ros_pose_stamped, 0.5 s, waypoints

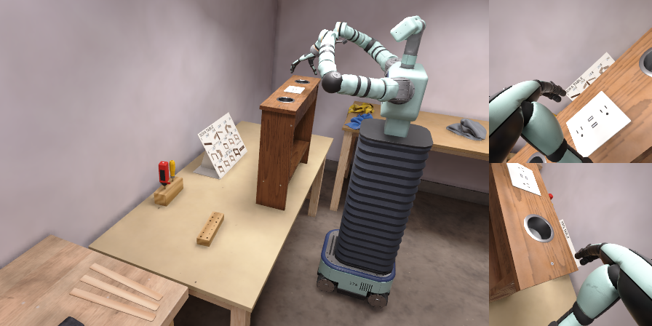R 446 -225 1375, 0 -3 -100, 85 53 -1, 81, tips 13 -21 98, 18 99 98, 3 100 99. L 480 111 1374, -1 -6 -100, -100 0 1, 81, tips 13 20 98, 18 -99 98, 3 -100 100. Base. Camera 163 1872 1787, 29 -83 -47, -94 -35 4
right_pose: {position: {x: 0.4464, y: -0.2253, z: 1.3745}, orientation: {x: 0.486, y: 0.874, z: -0.011, w: 0.008}}
right_gripper: {position: 0.0806}
right_thumb: {thumb_x: 0.0128, thumb_y: -0.0206, thumb_z: 0.0976}
right_index: {index_x: 0.0181, index_y: 0.0993, index_z: 0.0980}
right_middle: {middle_x: 0.0031, middle_y: 0.0997, middle_z: 0.0991}
left_pose: {position: {x: 0.4801, y: 0.1110, z: 1.3740}, orientation: {x: 0.706, y: -0.708, z: 0.018, w: 0.027}}
left_gripper: {position: 0.0806}
left_thumb: {thumb_x: 0.0128, thumb_y: 0.0203, thumb_z: 0.0976}
left_index: {index_x: 0.0177, index_y: -0.0990, index_z: 0.0982}
left_middle: {middle_x: 0.0034, middle_y: -0.0996, middle_z: 0.0995}
base: {forward: 0.0000, left: 0.0000, turn_left: 0.000}

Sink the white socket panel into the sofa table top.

right_pose: {position: {x: 0.4363, y: -0.2253, z: 1.3780}, orientation: {x: 0.486, y: 0.874, z: -0.010, w: 0.011}}
right_thumb: {thumb_x: 0.0124, thumb_y: -0.0217, thumb_z: 0.0972}
right_index: {index_x: 0.0180, index_y: 0.0993, index_z: 0.0980}
right_middle: {middle_x: 0.0031, middle_y: 0.0996, middle_z: 0.0992}
left_pose: {position: {x: 0.4702, y: 0.1112, z: 1.3775}, orientation: {x: 0.705, y: -0.708, z: 0.020, w: 0.025}}
left_thumb: {thumb_x: 0.0129, thumb_y: 0.0203, thumb_z: 0.0976}
left_index: {index_x: 0.0176, index_y: -0.0997, index_z: 0.0974}
left_middle: {middle_x: 0.0033, middle_y: -0.0996, middle_z: 0.0996}
base: {forward: -0.1031, left: 0.0000, turn_left: 0.000}
